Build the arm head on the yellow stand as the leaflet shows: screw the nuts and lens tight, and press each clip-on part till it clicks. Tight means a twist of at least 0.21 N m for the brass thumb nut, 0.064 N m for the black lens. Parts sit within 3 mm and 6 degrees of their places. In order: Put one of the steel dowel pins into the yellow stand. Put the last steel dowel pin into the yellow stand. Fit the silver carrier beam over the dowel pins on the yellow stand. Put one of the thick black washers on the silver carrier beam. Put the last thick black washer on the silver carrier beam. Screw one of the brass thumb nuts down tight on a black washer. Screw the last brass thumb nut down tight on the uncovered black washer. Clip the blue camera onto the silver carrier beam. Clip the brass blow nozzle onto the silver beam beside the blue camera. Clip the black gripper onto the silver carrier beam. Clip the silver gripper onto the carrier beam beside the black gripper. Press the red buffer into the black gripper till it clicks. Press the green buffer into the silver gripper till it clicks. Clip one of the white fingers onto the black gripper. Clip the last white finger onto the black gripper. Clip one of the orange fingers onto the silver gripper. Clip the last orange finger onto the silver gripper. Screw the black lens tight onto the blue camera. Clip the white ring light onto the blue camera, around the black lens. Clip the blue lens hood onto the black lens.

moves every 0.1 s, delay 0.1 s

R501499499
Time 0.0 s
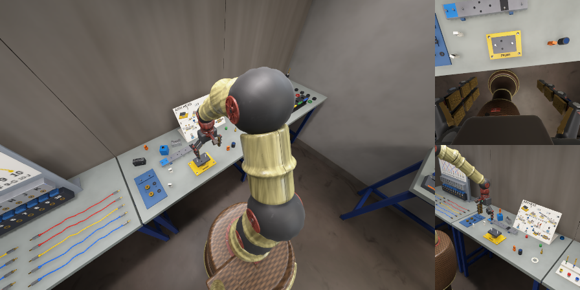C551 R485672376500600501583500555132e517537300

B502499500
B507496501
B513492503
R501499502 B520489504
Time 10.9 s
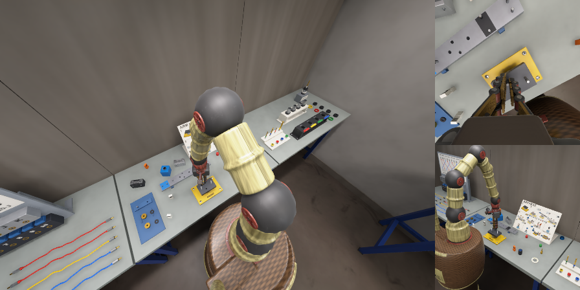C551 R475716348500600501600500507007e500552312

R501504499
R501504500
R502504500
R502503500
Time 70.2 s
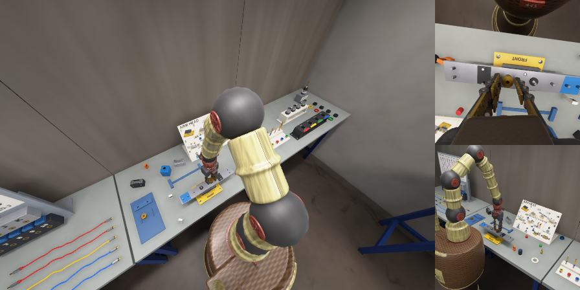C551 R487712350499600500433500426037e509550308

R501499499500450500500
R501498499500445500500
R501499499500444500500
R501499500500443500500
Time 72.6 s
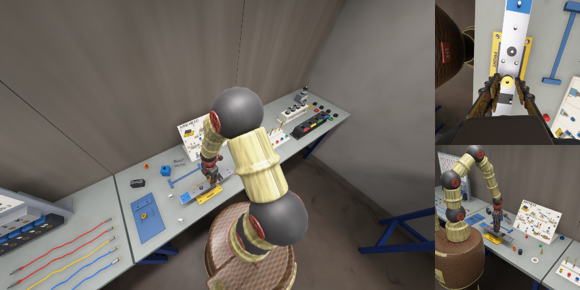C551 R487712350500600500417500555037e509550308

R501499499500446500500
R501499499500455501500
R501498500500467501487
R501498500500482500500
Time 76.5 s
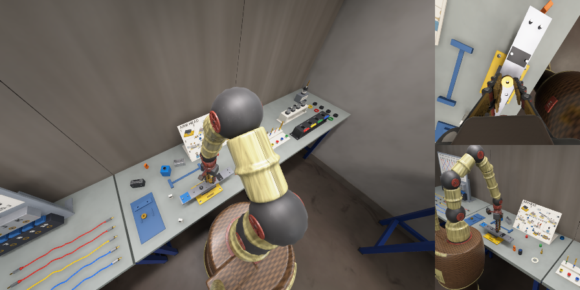C551 R487713350500600500575500434027e509550309

R502499500501560500500
R502499500501560500500
R502499500500561500500
R502499500500561500500
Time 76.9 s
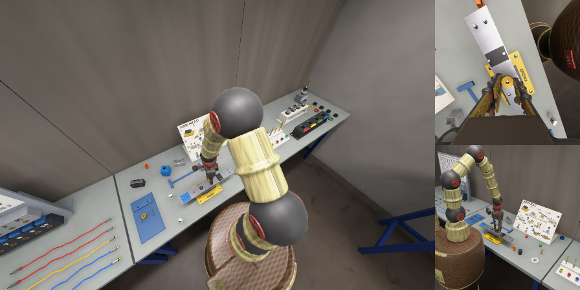C551 R487713350500600500497500400027e509550309

R502499500501558500500
R502499500501548500500
R502499500500536500510
R501498500500522500509
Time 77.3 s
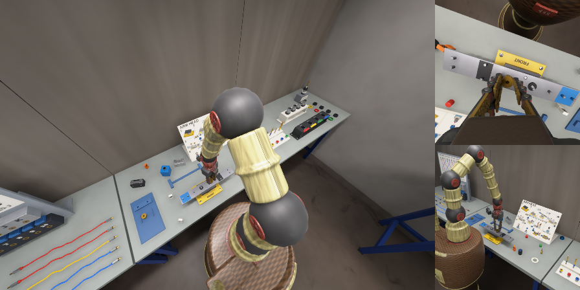C551 R487713350499600501437500423027e509550309

hold
R501498500501493500500
R502498500501478500500
R502499499500461500500
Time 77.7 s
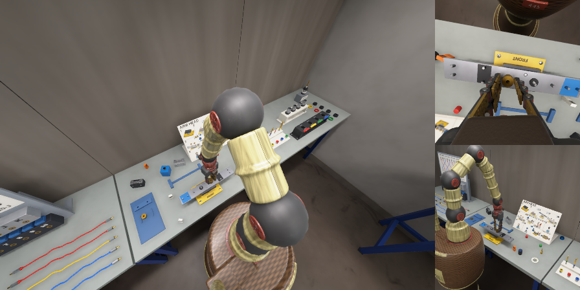C551 R487712350499600501437501422037e509550308

R501499499500450500500
R501499499500445500500
R501499499500444500500e497501504
R501499499500443500500
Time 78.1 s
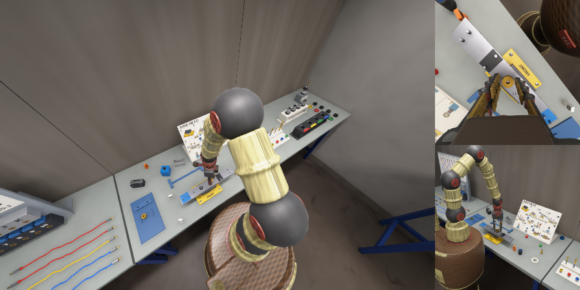C551 R487713350499600501509501400037e509550308

R501498500500443500500
R501499499500444500500
R501498500500444500500
R501498499500443500500
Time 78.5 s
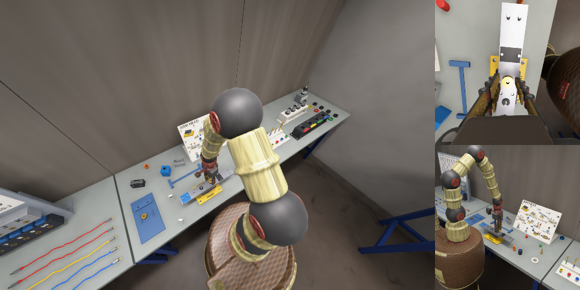C551 R487713349500600501580501440037e509550309

R501498500500443500500
R501499499500444500500
R501499500500444500500
R501499499500444500500
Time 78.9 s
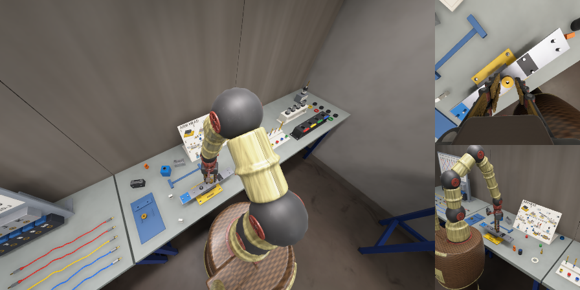C551 R487713350500600501598500518037e509550309

R501499500500443500500
R502499499500443500500
R502498500500444500500
R501498499500444500500
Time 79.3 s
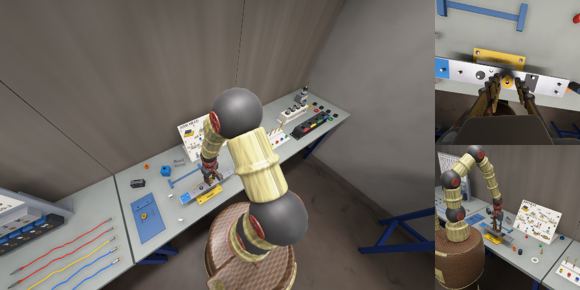C551 R487713349500600500562500579037e509550309

R501498500500444500500
R501499499500443500500
R501499500500443500500
R501499499500444500500
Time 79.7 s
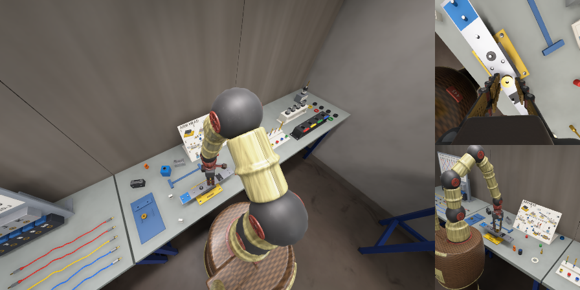C551 R487713350500600500473500596037e509550309

R501499500500444500500
R501499499500444501500
R501498499500443501500
R501498499501443500500
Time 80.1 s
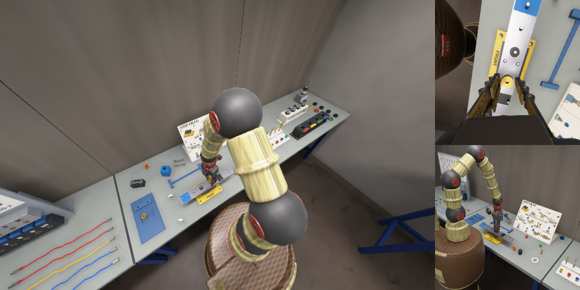C551 R487713349500600500411499546037e509550309

R501499500501445500500
R501499500500455500500
R501498500500468500487
R501498499500483500500
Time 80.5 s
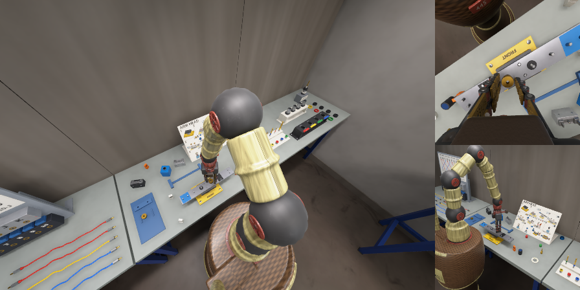C551 R487713350500600501402500482037e509550309

R501499499500494500500
hold
hold
hold
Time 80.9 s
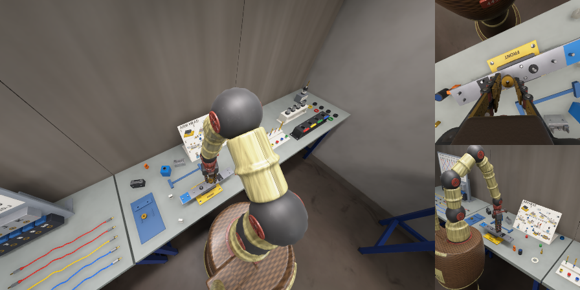C551 R487713350500600501403500476029e509550309

hold
hold
R502498500500500500495
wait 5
R502498500500513500500
R502498500500527500500
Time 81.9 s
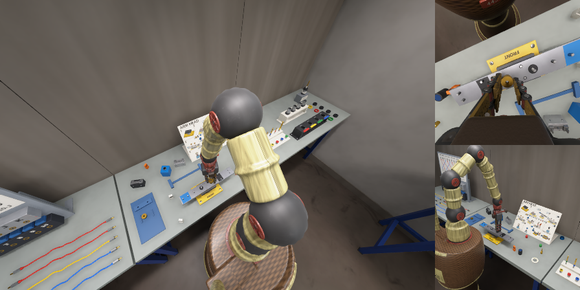C551 R487713350500600501402500478028e509550309

R502498500500542500500
R502498499500554500500
R502498499500560500500
R502498499500561500500
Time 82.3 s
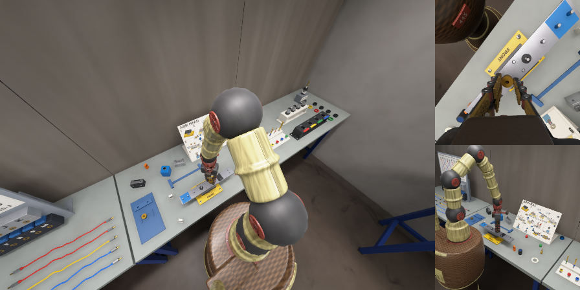C551 R487713349500600501409500542028e509550309

R502498499500560500500
R501498499500560500500
R501498499500560500500
R501498499500561500500
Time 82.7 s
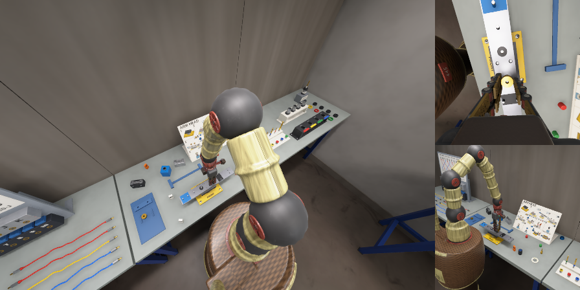C551 R487713349500600501465499594028e509550308

R501498499500561501500
R501498499500560501500
R501498499500560500500
R500498500500560500500
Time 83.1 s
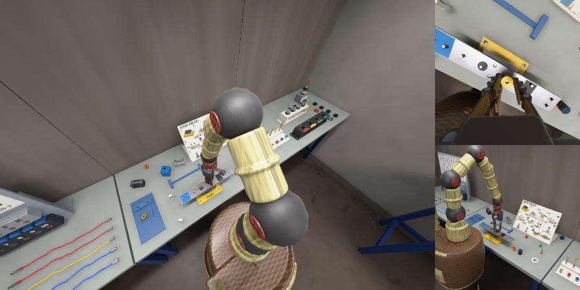C551 R487713349499600501559500581028e509550309

R500498500500561500500
R500498500500561500500
R500498500501560500500
R501498500501560500500
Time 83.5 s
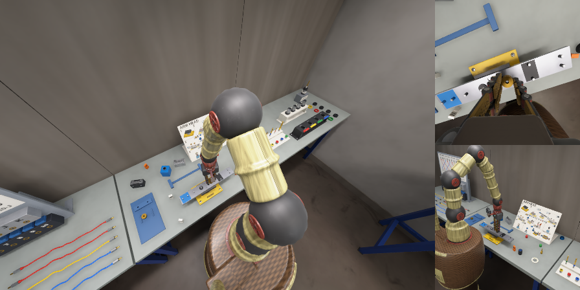C551 R487713349500600500599500516028e509550309

R501498501501560500500
R501498501500561501500
R501498501500561501500
R501498501501560500500
